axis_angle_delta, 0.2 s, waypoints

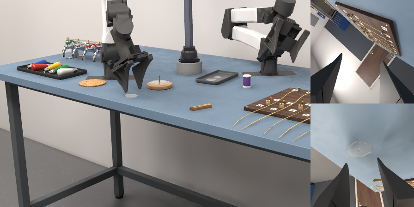R 340 -208 33, 36 34 -87, -69 73 0, 57. L 268 304 110, 95 -3 -30, -10 91 -41, 75. Camera 1998 -108 461, -96 -1 -28, -1 100 -3

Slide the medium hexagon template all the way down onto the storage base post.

right position: 0.0 -0.1 -0.1
left position: 0.0 0.0 0.0
